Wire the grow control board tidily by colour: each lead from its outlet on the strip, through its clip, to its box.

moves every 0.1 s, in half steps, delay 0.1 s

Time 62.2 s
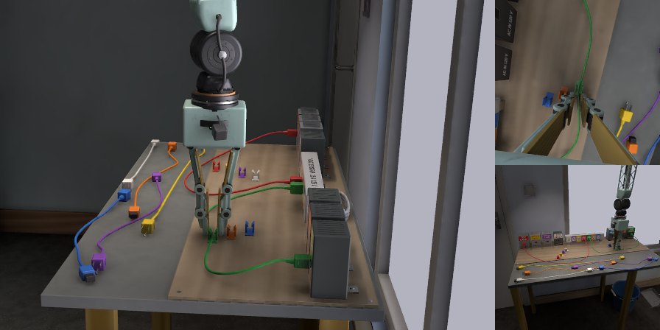C516 R487625589500600500400500497015e467424584

R495436519500512500500
R495452532500524500500
R492474542499534502500
R490488545499538502500
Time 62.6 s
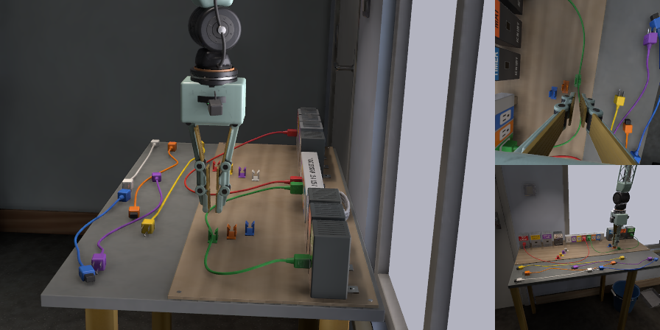C516 R486614594501600500400501508012e459415585

R492500545502540501500
R492500545502540501500
R491500544502540501500
R491500547500540500500
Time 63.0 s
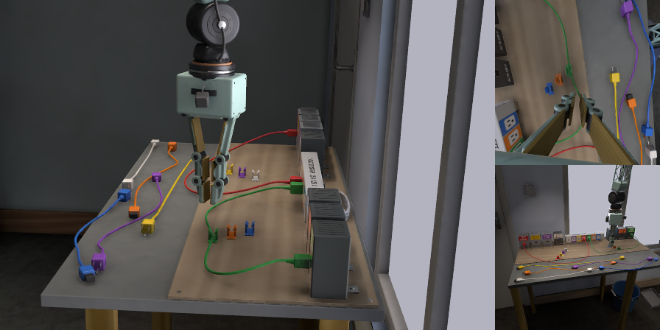C516 R484613603500600500407500536012e456414592

R491500544501540498500
R491498544503540500500
R491498544502540501500
R492498545502538501500
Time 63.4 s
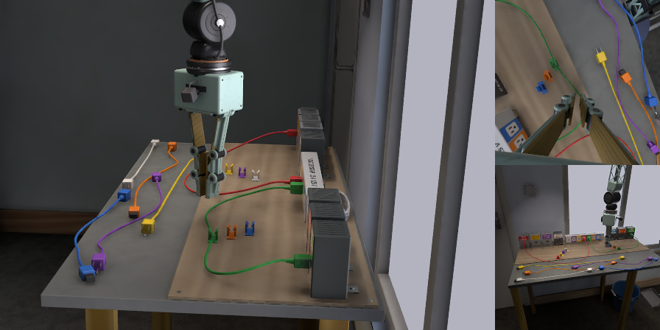C516 R483613612500600500421500562012e454415599

R490500545500538500500
R491500544501540498500
R491500547503540500500
R492500545502540501500
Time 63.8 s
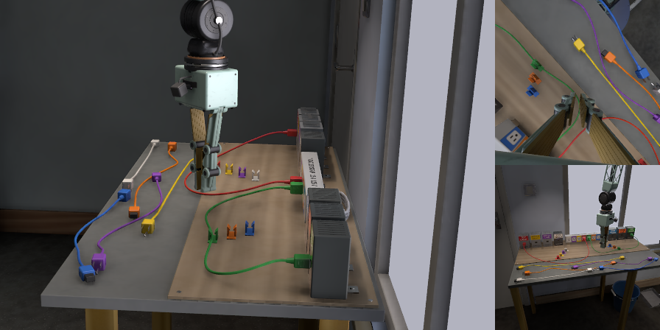C516 R481613622501600499442501582012e451415605

R491500544502538501500
R491500544502540501500
R491500544503540500500
R492498545501540498500
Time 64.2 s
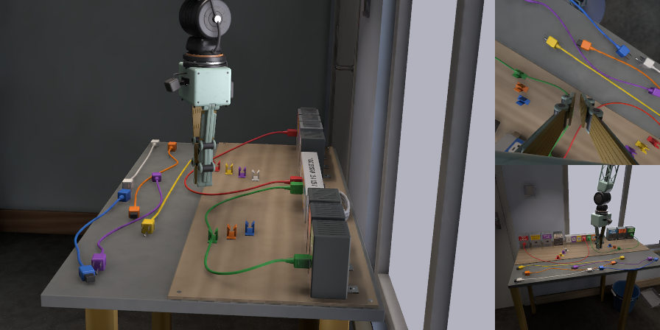C516 R479613631500600499468500595012e448416612

R490500545500538500500
R491498544502538501500
R492500545503540500500
R492498545503540500500
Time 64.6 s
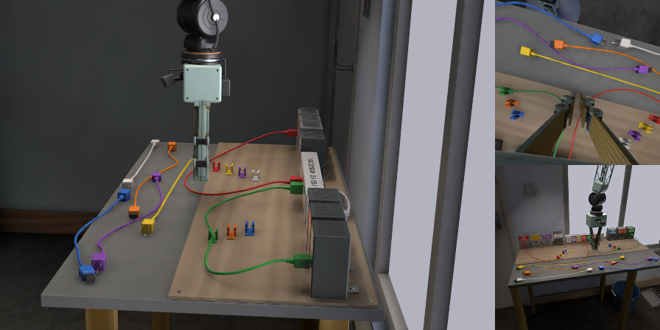C516 R477613640500600499495501600012e445417618

R490500545500538500500
R491500544500538500500
R492498545503540500500
R491498544503540500500
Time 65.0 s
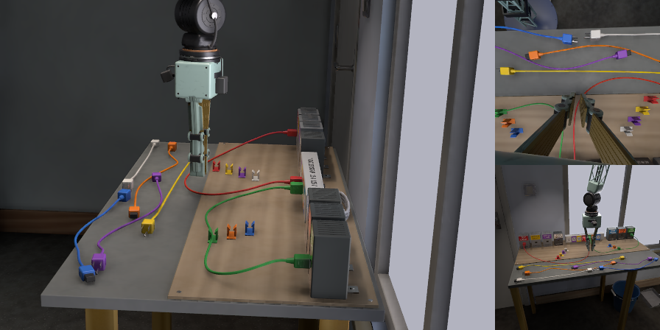C516 R476612649500600499524501597012e442418624

R491500544502540501500
R490500545502540501500
R492500545503538500500
R491500544501538498500
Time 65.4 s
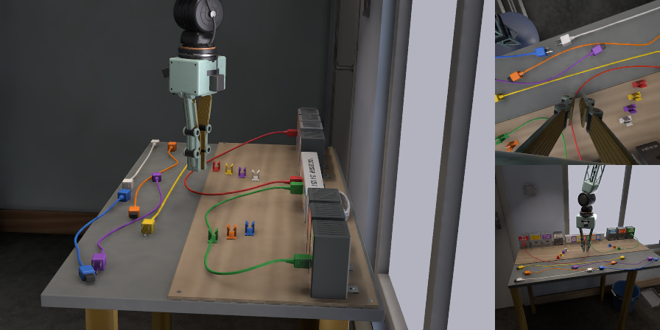C516 R474612658500600499551500586012e439419629

R491500544500540500500
R490500545502540501500
R491498544503540500500
R492500545503538500500
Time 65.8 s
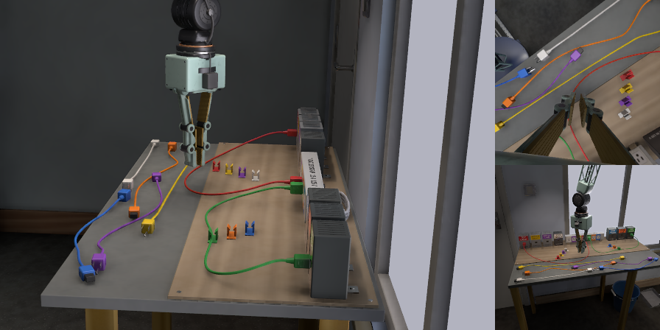C516 R472612667500600499573500568012e436420634

R492500545500538500500
R491500544500540500500
R491498547503540500500
R491498544503540500500
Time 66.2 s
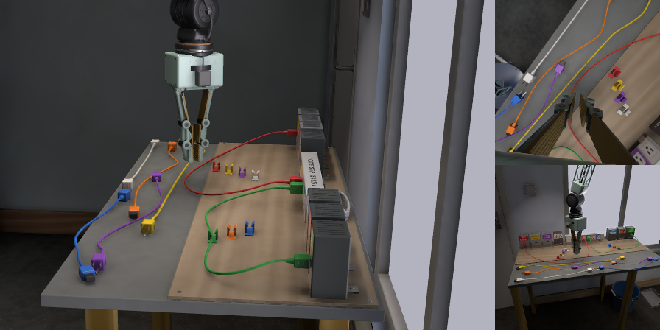C516 R470612677500600499590500544012e433422639

R492502542503538500500
R491506544500538500500
R492510542500540500500
R492514542503540500500
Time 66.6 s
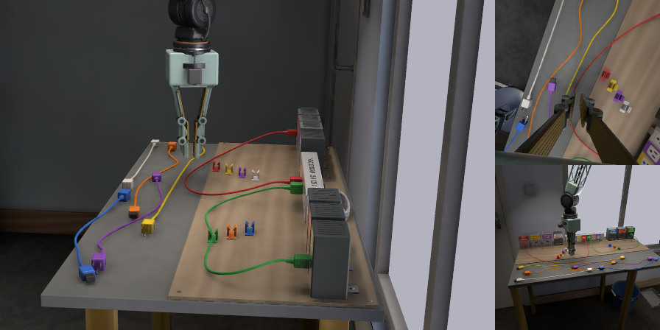C516 R469613686500600499598500518012e430424644

R491518541503540500500
R493518538503538500500
R494516533500532500500
R494512523500524500500
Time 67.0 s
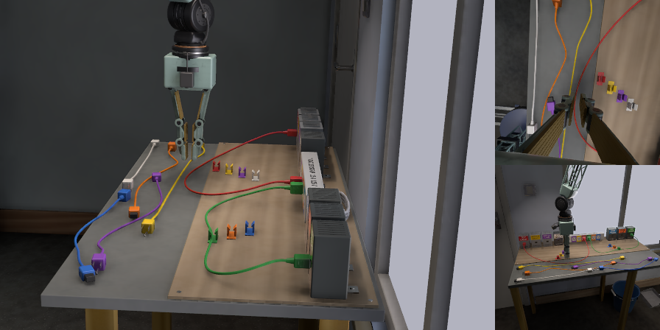C516 R467616694500600499599500489012e429428649

R496506515503512500500
R499502504503504500500
R501500498
hold
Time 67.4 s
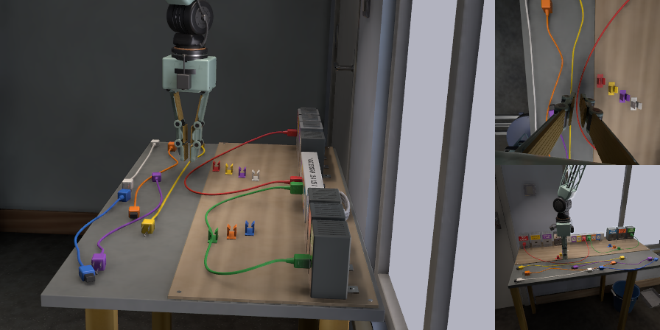C516 R467617696500600500598500481012e428430652

R500504500
R500516500
R500530500
R500536500500502500500
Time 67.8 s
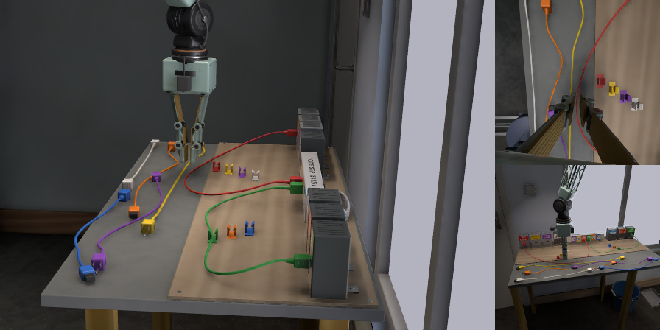C516 R467619696500600500598500481012e429431652

R500532500
R500528500
R500526500
R500518500
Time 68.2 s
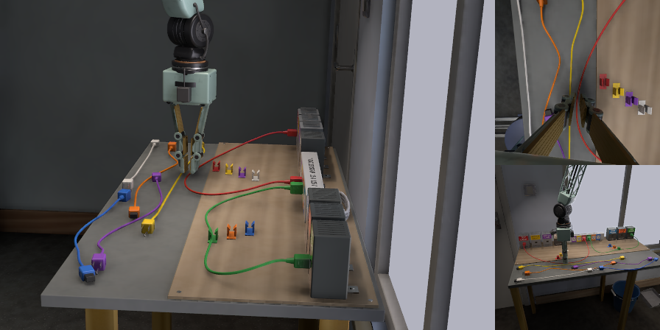C516 R467626696500600500598500480012e431436654

hold
R500504500501500498488
hold
hold
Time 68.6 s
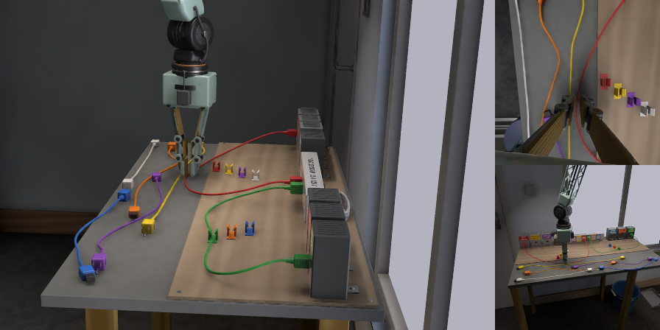C516 R467627696500600500598500480012e431438655

hold
hold
hold
hold
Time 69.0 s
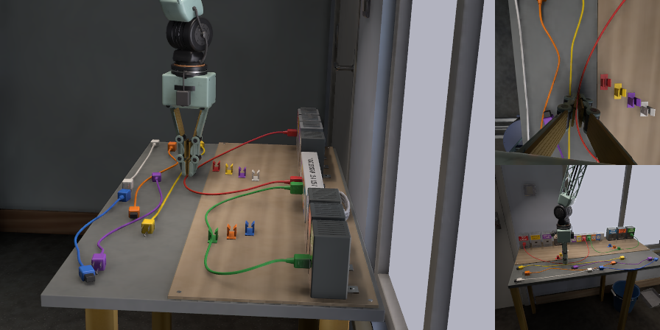C516 R466627696500600500598500480003e431438655

hold
hold
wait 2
R501476498
R503452500
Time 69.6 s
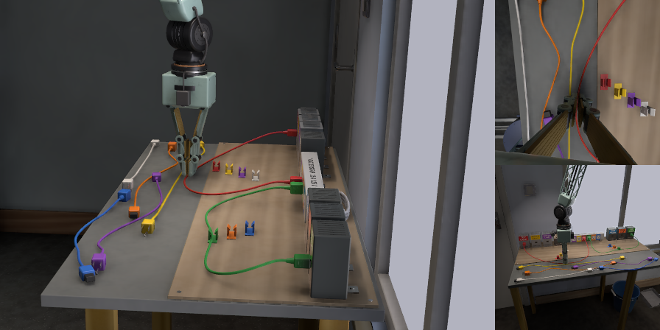C516 R466627696500600500598500480002e431438655

R512430501500498500500
R528434507499496502500
R561460513499492502500
R588492518499488502500
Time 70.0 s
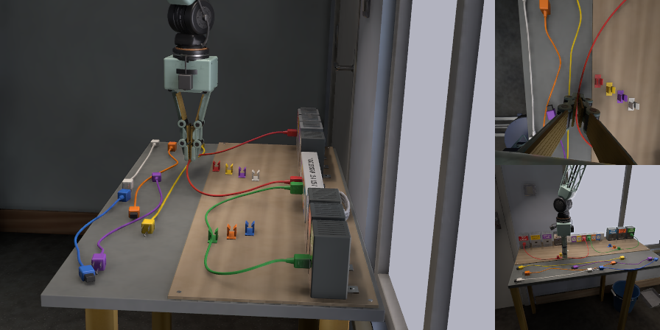C516 R469616697501600501598500482002e429430650

R574526516
R544540509501496498500
R516530505502498494500
hold
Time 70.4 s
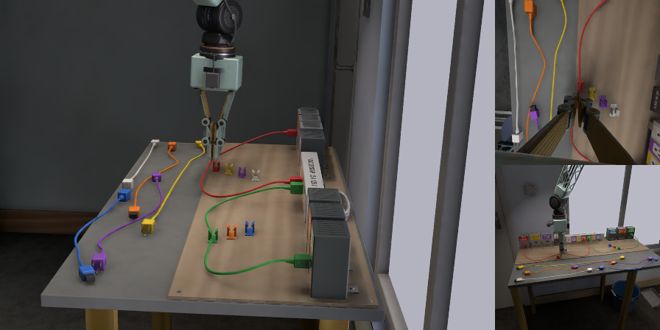C516 R482618699498600499599502487002e437437650

hold
hold
hold
hold
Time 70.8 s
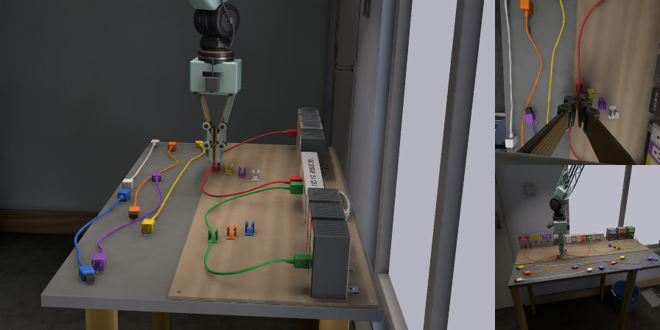C516 R483619700500600500599500488002e436438650

R503502500500496500500
R503504500500492500500
R502510501500492500500
R500514500500494500500
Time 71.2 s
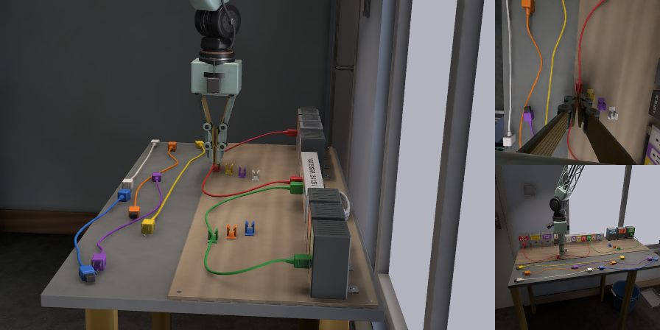C516 R483620700500600500600500491002e437438651

R500518500
R500520500
R500522500
R500520500
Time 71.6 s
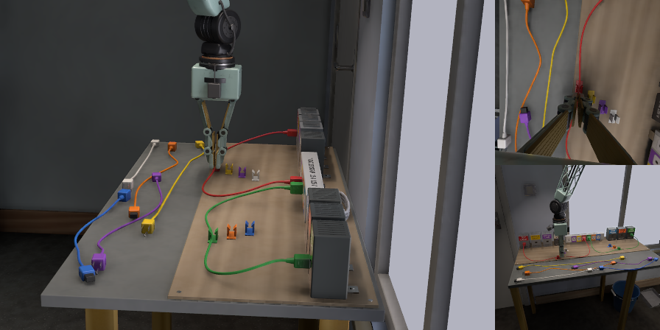C516 R483623700500600500600500493002e438441652

hold
R500502500
hold
hold
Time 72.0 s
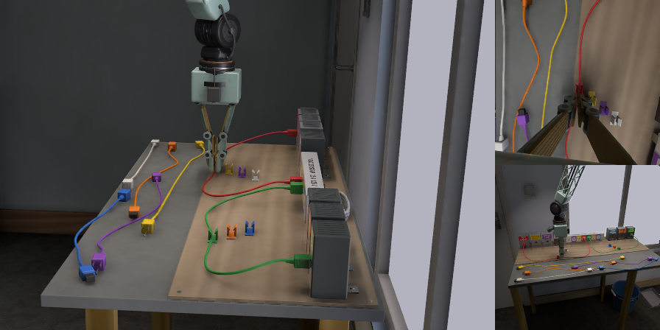C516 R483625700500600500600500493002e438442652

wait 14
R497502500500500500513
hold
R497502500
hold
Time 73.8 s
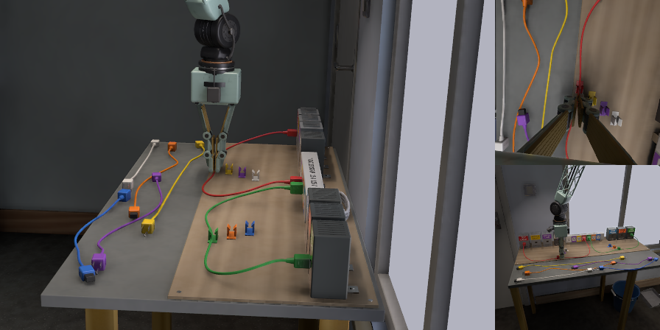C516 R483625700500600500600500493005e438442652

hold
R500500500
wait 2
R500474497
R497448490500500500521
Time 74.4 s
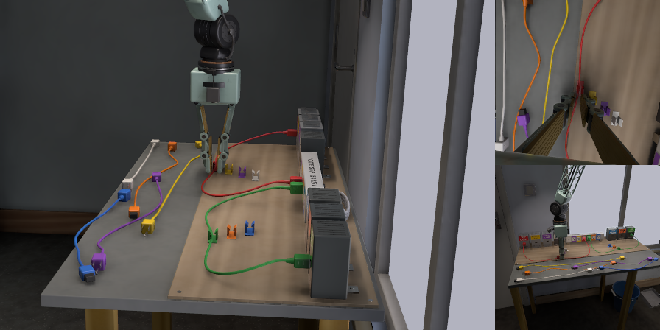C516 R483625700500600500600500493015e438442652

R492434465
R484448436
R478470409
R472486396
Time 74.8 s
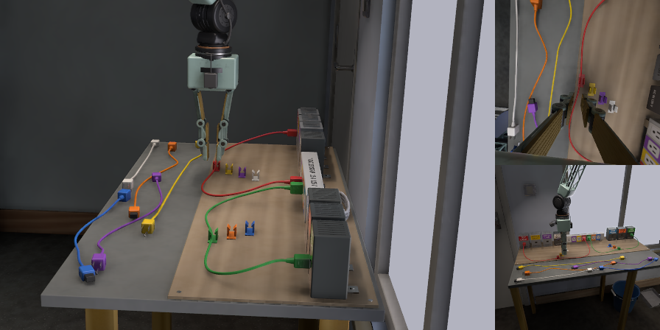C516 R481615693501600500600499493026e435431646

R470498392
R470498390
R472498391
R472498391
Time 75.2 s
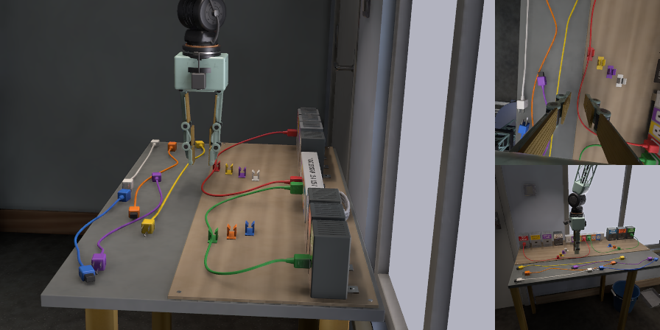C516 R475613671501600501600499493036e436422636

R470498392
R469498391
R469498391
R470500390496498502500
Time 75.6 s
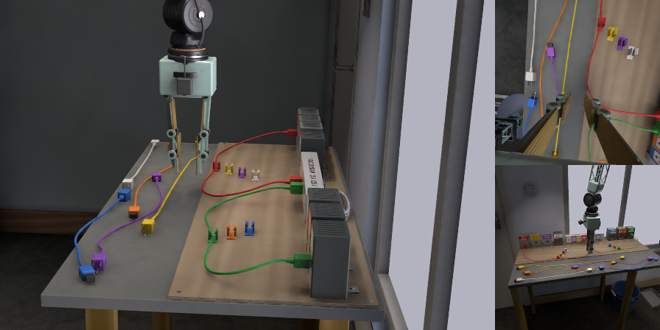C516 R469612649501600501600499493036e439416625

R470500390
R470498392
R470498392
R470502392
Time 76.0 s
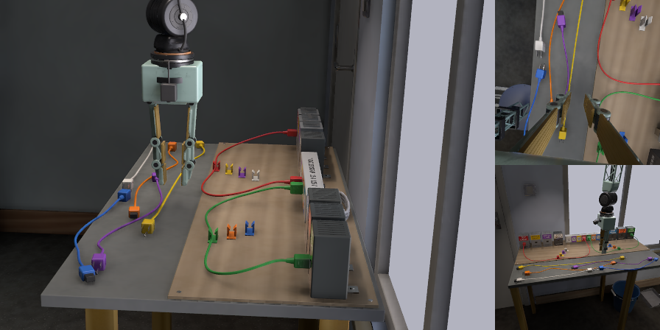C516 R463612626501600501600499494036e442411613

R470512392498500503500
R471520398
R479524417
R487522439
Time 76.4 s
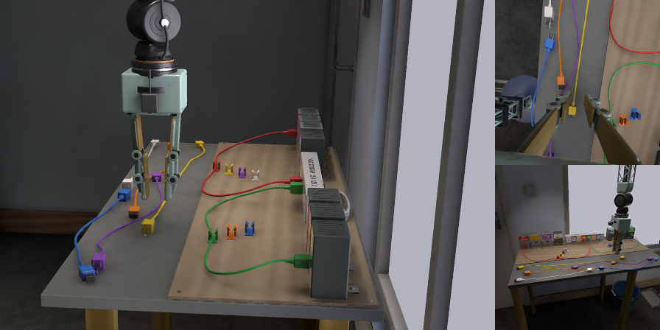C516 R456614604501600501600499494036e449411601

R493514467
R499506489
hold
hold
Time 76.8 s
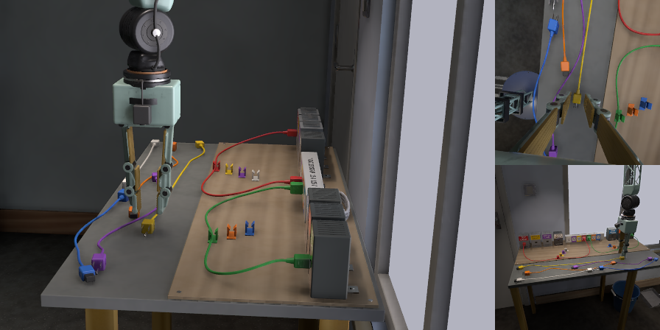C516 R454617596500600501600500494036e454414595

hold
hold
R500518500
R500536500500502500500
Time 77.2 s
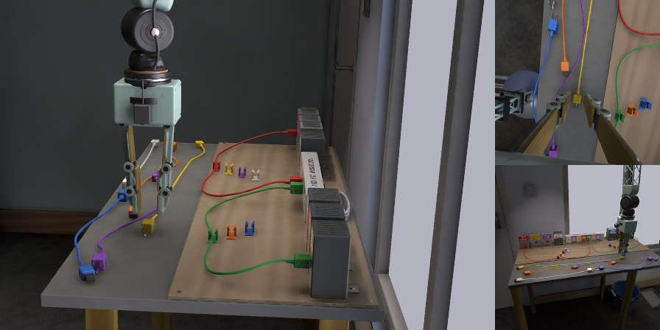C516 R454617596500600500600500494036e454414596

R500544500
R502536501
R500520500
hold
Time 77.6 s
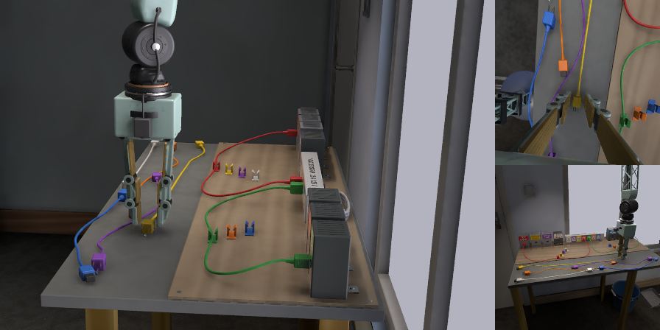C516 R454624596500600500600500493036e460422599

hold
R500500500500500500464
hold
hold
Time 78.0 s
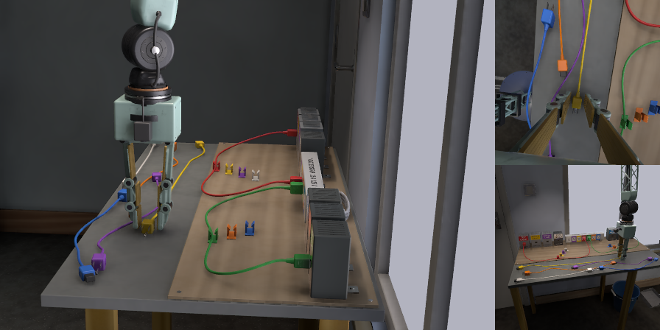C516 R454625596500600500600500493036e460423599

hold
hold
hold
hold
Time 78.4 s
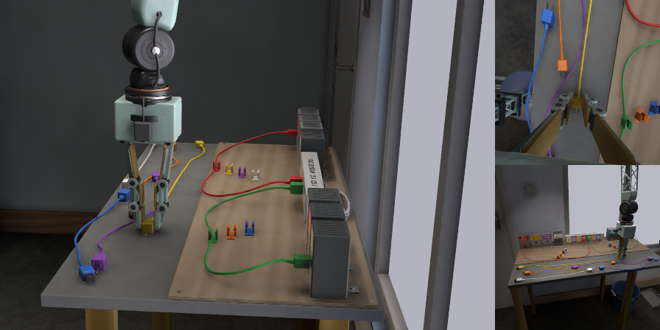C516 R454625596500600500600500493021e461423599

hold
hold
hold
R502472501
